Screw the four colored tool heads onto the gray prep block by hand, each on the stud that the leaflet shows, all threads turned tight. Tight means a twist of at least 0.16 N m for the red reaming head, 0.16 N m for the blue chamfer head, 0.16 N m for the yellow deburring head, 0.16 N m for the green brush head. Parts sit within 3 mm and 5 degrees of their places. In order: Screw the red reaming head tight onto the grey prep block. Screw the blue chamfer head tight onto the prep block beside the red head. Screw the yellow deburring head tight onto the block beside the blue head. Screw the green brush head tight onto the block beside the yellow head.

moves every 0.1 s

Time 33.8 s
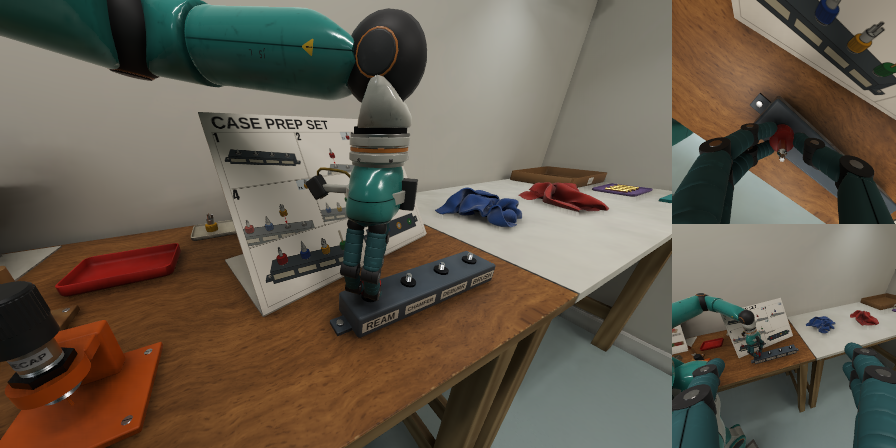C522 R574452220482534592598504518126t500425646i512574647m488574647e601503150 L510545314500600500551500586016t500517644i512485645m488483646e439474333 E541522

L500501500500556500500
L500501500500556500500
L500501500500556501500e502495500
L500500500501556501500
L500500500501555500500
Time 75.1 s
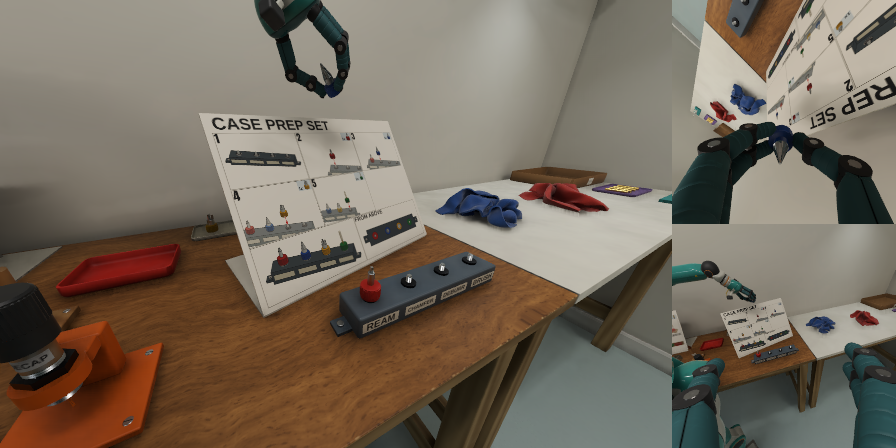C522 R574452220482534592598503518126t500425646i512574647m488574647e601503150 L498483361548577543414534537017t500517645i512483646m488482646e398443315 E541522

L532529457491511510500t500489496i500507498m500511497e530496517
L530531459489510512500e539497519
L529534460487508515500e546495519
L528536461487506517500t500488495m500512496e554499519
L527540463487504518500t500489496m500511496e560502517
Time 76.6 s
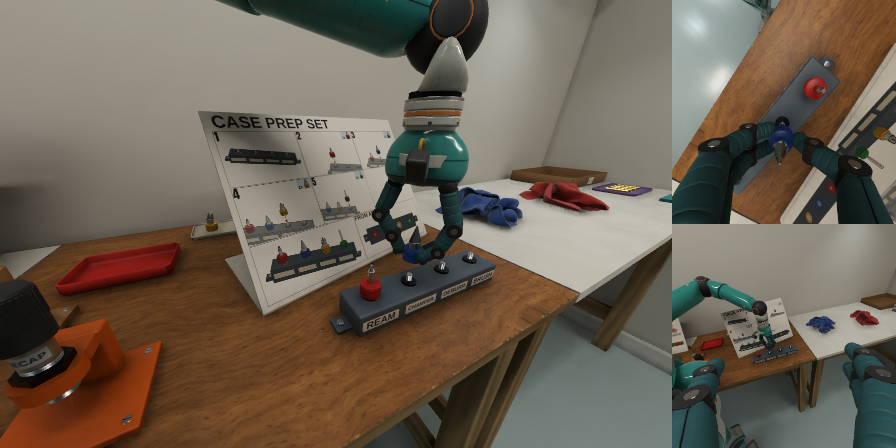C522 R574451220482534592598504518126t500425646i512574647m488574647e602502150 L525537321500600500412500548017t500517645i512483646m488482647e455454330 E541522

hold
Lm500510496
hold
hold
hold
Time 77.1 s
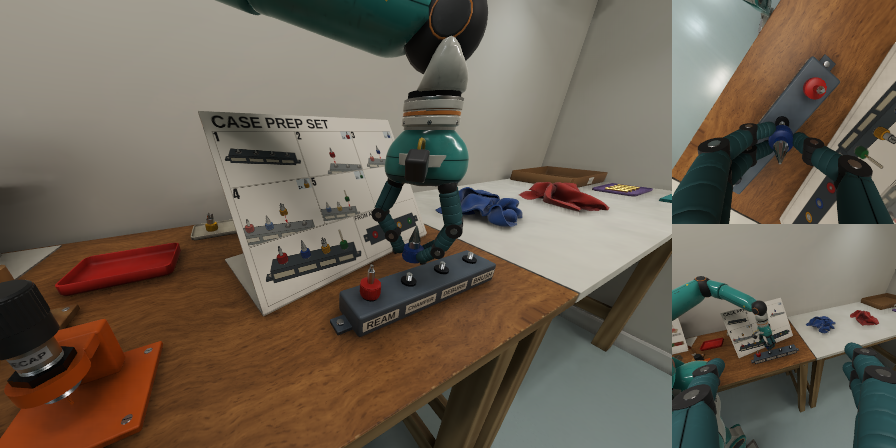C522 R574451220482534592598504518126t500425646i512574647m488574647e602502150 L525537321500600500412500548017t500517645i512483646m488482646e455454330 E541522

hold
L500501500
L500503500
L500505500
L500505500
L500505500
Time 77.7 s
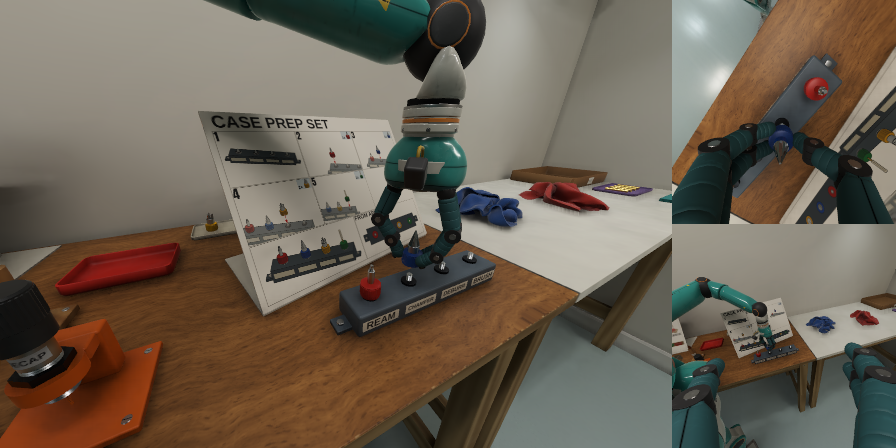C522 R574451220482534592598504518126t500425646i512574647m488574647e602502150 L525539321500600500412500548017t500517645i512483646m488482646e455454331 E541522

L500505500
L500505501
L500505501
L500505500
L500505500
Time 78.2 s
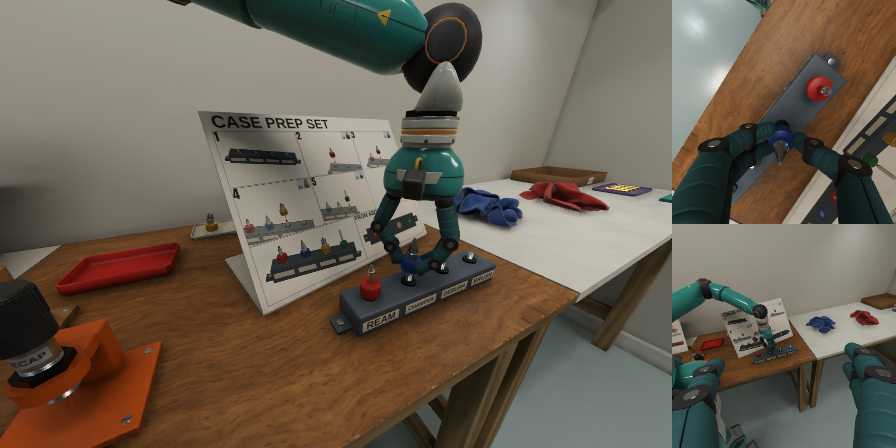C522 R574451220482534592598504518126t500425646i512574647m488574647e602502150 L525541321500600500412500548017t500517645i512483646m488482646e456456331 E541522

L500505500
L500505500
L500504500
L500504500
L500505500
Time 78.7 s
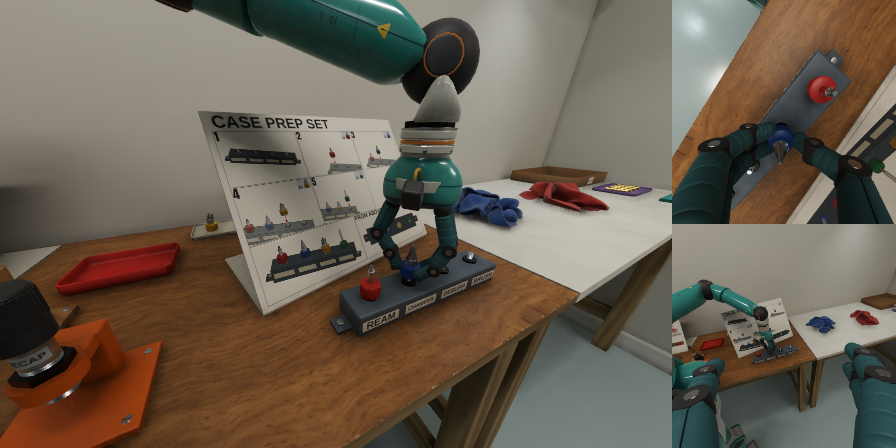C522 R574451220482534592598504518126t500425646i512574647m488574647e602502150 L525544321500600500412500548017t500517645i512483646m488482646e456457331 E541522

L500505500
L500505500
L500505500
L500500500t500486494i500508497m500513495
Lt500485493i500509497
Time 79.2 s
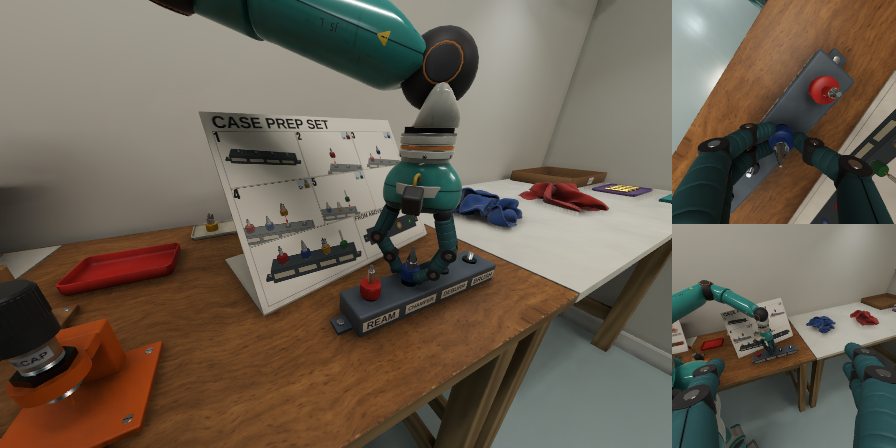C522 R574452220482534592598504518126t500425646i512574647m488574647e602503150 L525545321500600500412500548016t500517645i512484645m488482646e457458331 E541522

hold
Lt500485494m500513496
hold
hold
L500500501500523500500t500487495i500507498m500513496
L500501501500546500500t500488495m500511496
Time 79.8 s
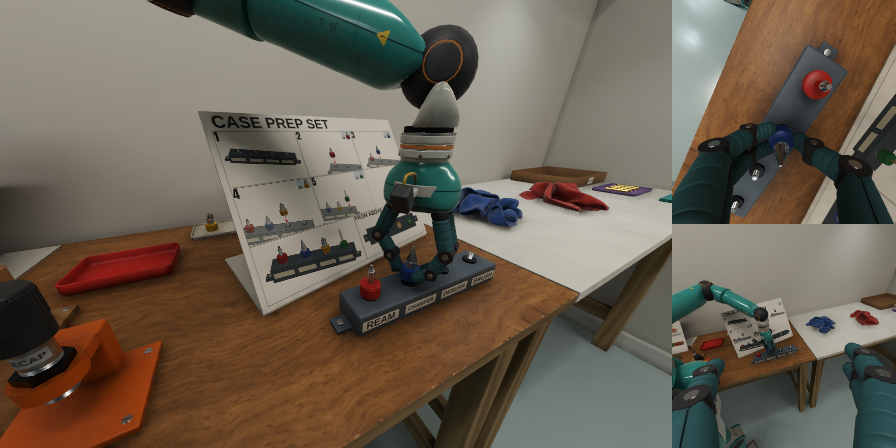C522 R574451220482534592598504518126t500425646i512574647m488574647e602502150 L525545321500600500425500566016t500517645i512484645m488482646e456458331 E541522

L500501501500555500500
L500501501500556500500m500512496
L501501501500556500500t500486494i500509497m500514495
L501501501500555500500t500487495i500507498m500512496e501500500
L501500501501556500500t500486494i500509497m500513495
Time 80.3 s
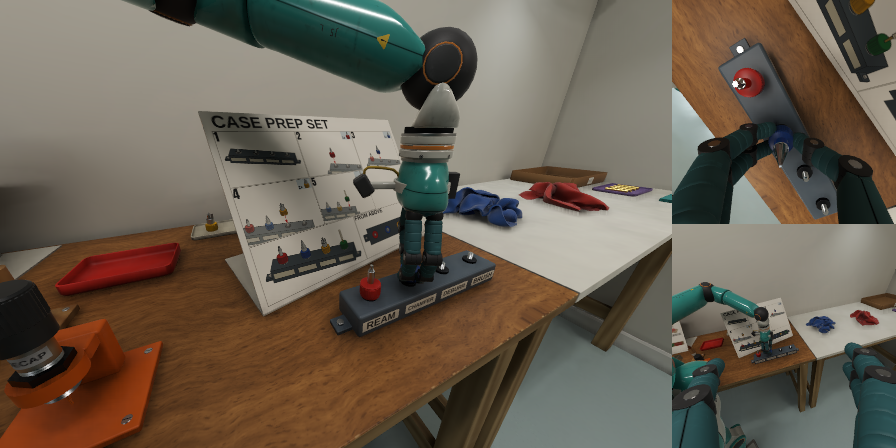C522 R574451220482534592598504518126t500425646i512574647m488574647e602502150 L525545322500600500518500598016t500517645i512484645m488482646e456460331 E541522

L501500500501557500500t500484493i500510496m500515494
L501501500500556500500t500485494i500509497m500514495
L501501500500556500500t500489495i500506498m500511496
L501500500500556500500
L501500500501556500500t500486495i500508498m500513496e502500499
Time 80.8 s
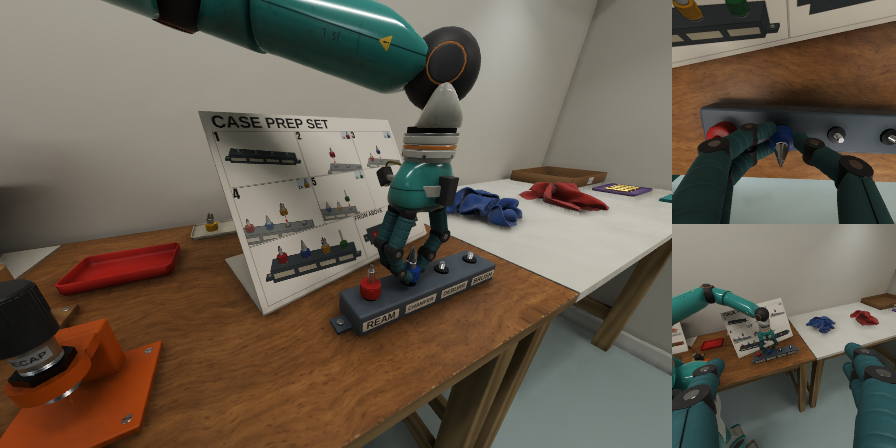C522 R574451220482534592598504518126t500425646i512574647m488574647e602502150 L526545322500600500594500534017t500517645i512484645m488483646e456462332 E541522

L501501499501556500500t500487495i500507498m500512496
L501500499500556500500t500486495i500508498
L500501499500556500500t500488495i500507498
L500501499500556500500
L500501499500556500500t500487495
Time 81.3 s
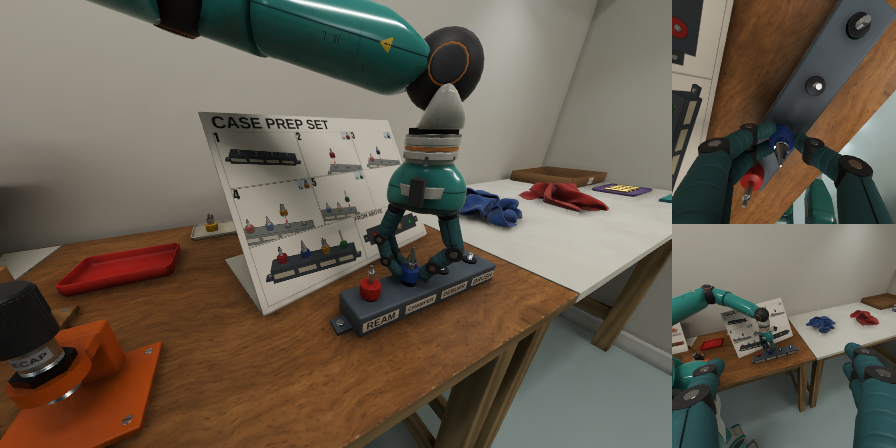C522 R574452220482534592598504518126t500425646i512574647m488574647e602503150 L526545321500600500577500436016t500517645i512484646m488483646e456463332 E541522

L500501499500556500500t500486494i500508497m500513495e500499500
L499500499500556500500t500484493i500510496m500514494
L499500499500556500500t500483493m500515494
L499501499500556500500t500486494i500508497m500513495
L499500500500556500500t500489496i500505499m500510497
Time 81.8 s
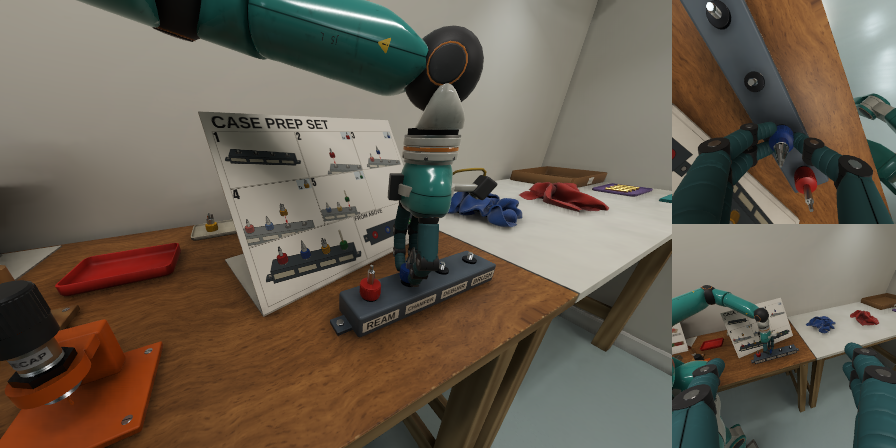C522 R574452220482534592598504518126t500425646i512574647m488574647e602503150 L526545320500600500484500401016t500517645i512484645m488483646e456464332 E541522

L499500500500557500500
L499501500500556500500i500506498e499499500
L499501500500556500500m500511496
L499500501500556500500t500488495
L499501501500556500500
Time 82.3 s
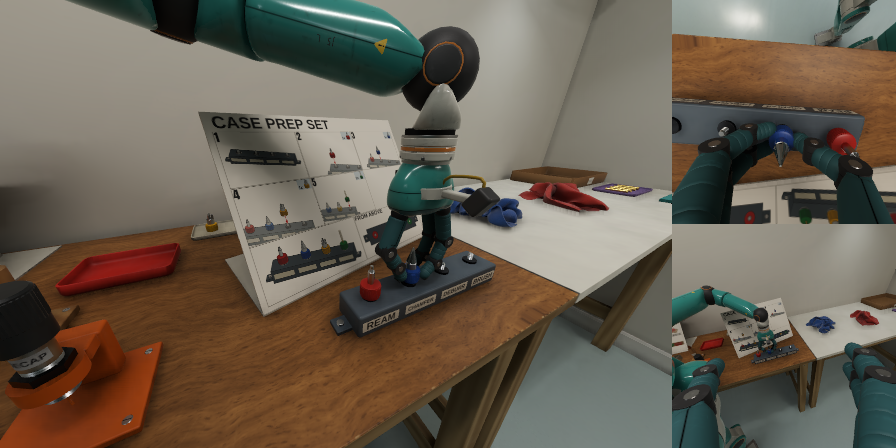C522 R574452220482534592598504518126t500425646i512574647m488574647e602503150 L525546320500600500407500463017t500517645i512484645m488483646e455464332 E541522

L499501501501552500500
L499500501501533500500
L500500500500512501500
hold
L500500500500500500500
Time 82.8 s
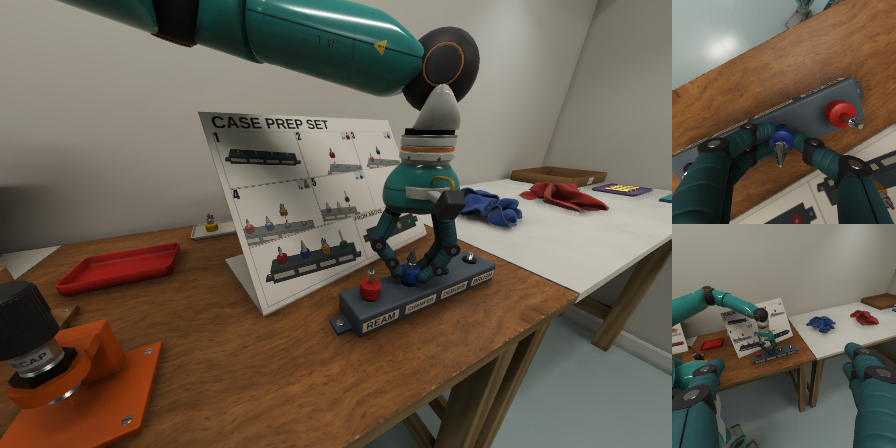C522 R574452220482534592598504518126t500425646i512574647m488574647e602503150 L525545321500600500400500502017t500517645i512484645m488483646e454465332 E541522

Lt500491497i500505499m500508497
L500501501500498500500t500497499i500502499m500503499
L501501501500492500500t500501500i500499500m500499500
L501500501500474500500t500502500i500498500m500498500e502497500
L501500501500455500500t500503500i500496500m500497500
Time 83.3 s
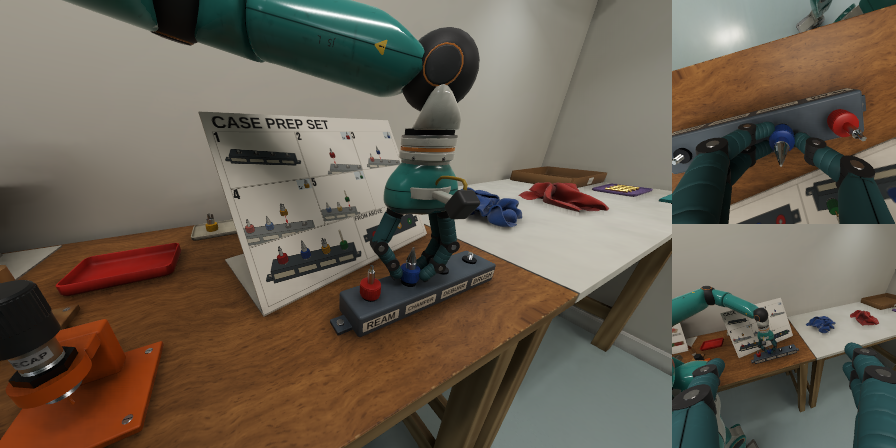C522 R574452220482534592598504518126t500425646i512574647m488574647e602503150 L525546321500600500403500476021t500519645i512482646m488481646e455465332 E541522

L501500500500446500500m500497500
L500500499500445500500m500498500
L500500499500444500500e501497499
L500500500500445499500t500502500
L501499500500445499500i500499501m500499500
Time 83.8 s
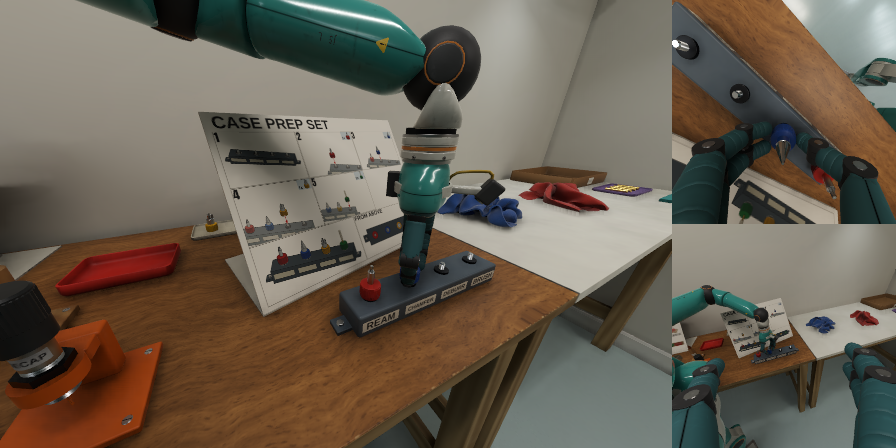C522 R574451220482534592598504518126t500425646i512574647m488574647e602503150 L525545321500600500470500405026t500522645i512479646m488478646e455464332 E541522

L500501500499444500500t500502500
L500500500500444500500i500498501e502497500
L500500500500444500500t500501500
L501499500500444500500
L501499500500445500500
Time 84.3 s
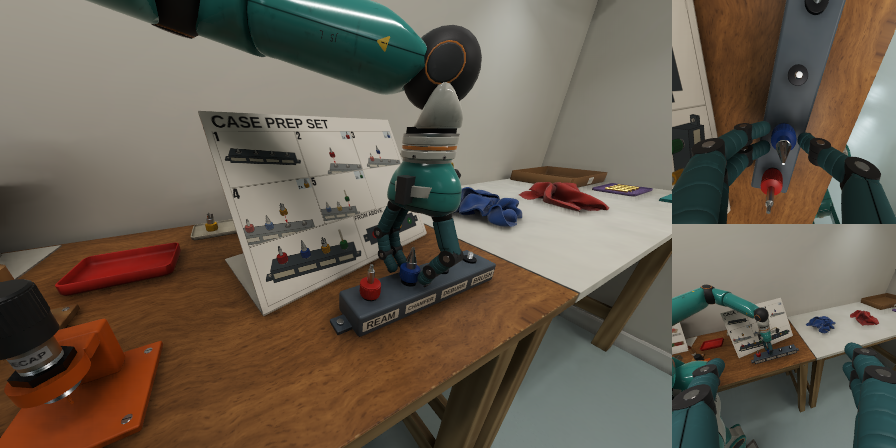C522 R574451220482534592598504518126t500425646i512574647m488574647e602502150 L526545321500600500567500426029t500524645i512477647m488478646e455463332 E541522

L500500500500445500500e501496499
L500500501500444500500
L501500501500444500500
L500501500500445500500
L500500500500445500500
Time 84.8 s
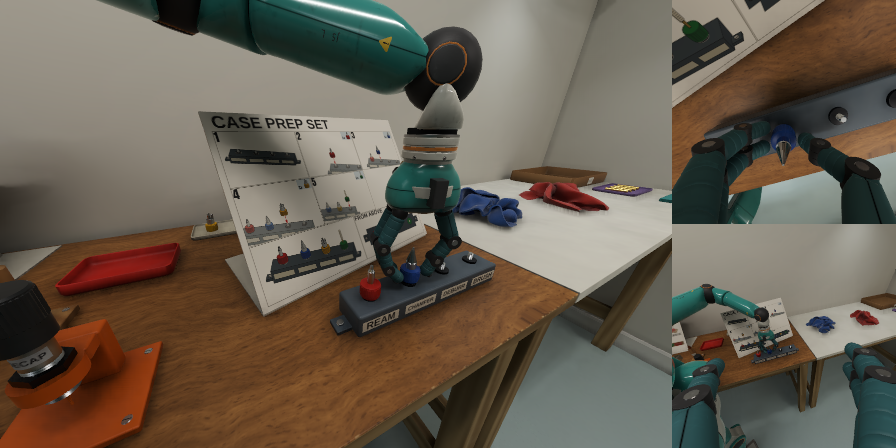C522 R574452220482534592598504518126t500425646i512574647m488574647e602503150 L526545321500600500598500519029t500524645i512477647m488478646e456462332 E541522

L500500500500444500500e500495500
L499500500500444500500
L499500500500445500500
L500500501500444500500
L500500501500444500500
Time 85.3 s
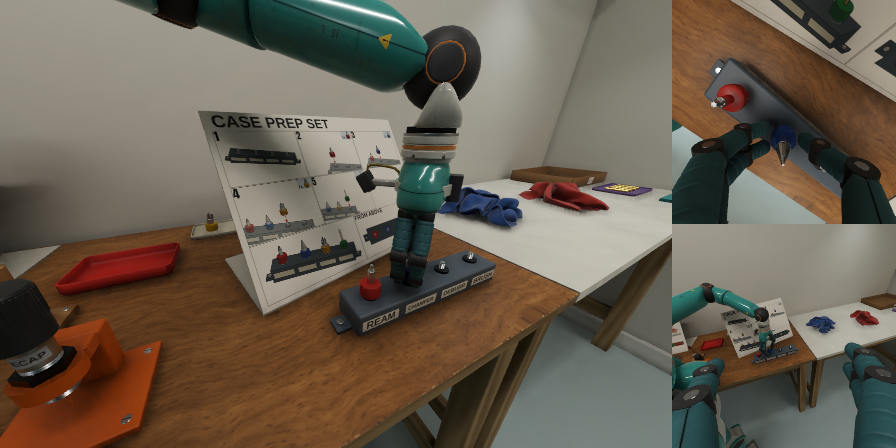C522 R574451220482534592598504518126t500425646i512574647m488574647e602502150 L526545321500600500533500594029t500524645i512477647m488478646e456461331 E541522

L499500500500445500500e501495499
L499500500500445500500
L500500500500444500500
L499501500500444500500
L500500499500445500500
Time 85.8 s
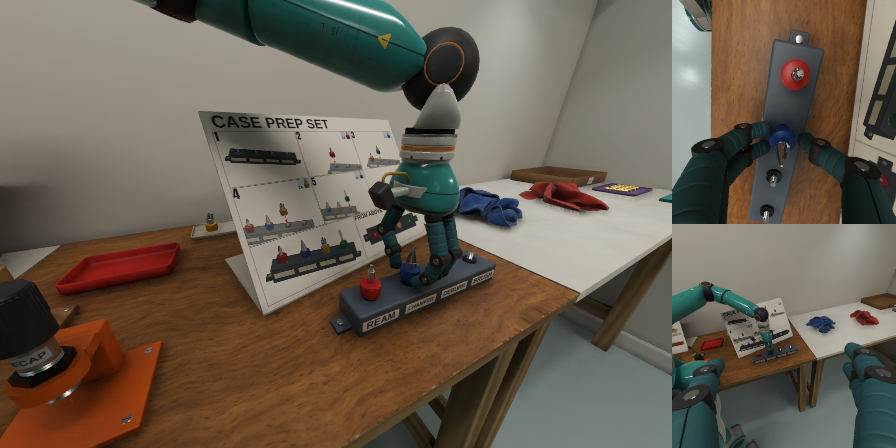C522 R574451220482534592598504518126t500425646i512574647m488574647e602502150 L525545321500600500436500577029t500524645i512477647m488478646e456460331 E541522

L500500499500448500500
L500500500500467500500e501496499
hold
hold
hold
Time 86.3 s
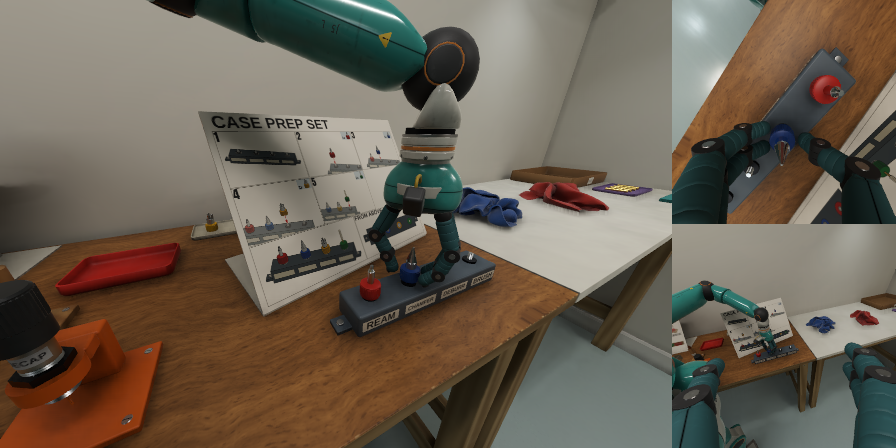C522 R574451220482534592598504518126t500425646i512574647m488574647e602503150 L525545321500600500412500547029t500524645i512477647m488478646e457459331 E541522

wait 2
L500500499500501500500t500496500i500505500m500504500
L500500499500502500500
L500500500500504500500t500496500i500505500m500504500
L500500500500508500500t500496500i500504500m500504500
L500500500500526500500t500496499i500504499m500503499
